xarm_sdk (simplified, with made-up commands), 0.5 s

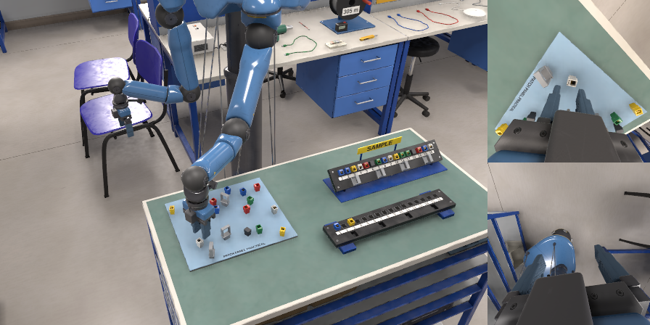R 271 -400 -7, 0 0 -100, -42 -91 0, 94. L 656 341 78, 0 0 -100, -11 -99 0, 32. Base. Camera 1399 1024 1148, -65 -44 -62, -55 84 -3
right.set_servo_cartesian([271.4, -400.0, -7.4, 179.8, 0.0, -25.1])
right.set_gripper_position(850)
left.set_servo_cartesian([656.1, 340.9, 78.2, -180.0, 0.2, -6.3])
left.set_gripper_position(288)
base.move(0.0, 0.0, 0.0)

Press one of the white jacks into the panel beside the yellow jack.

right.set_servo_cartesian([271.0, -399.7, -7.1, 179.8, 0.0, -25.1])
left.set_servo_cartesian([662.8, 333.8, 66.5, -180.2, -0.2, -9.2])
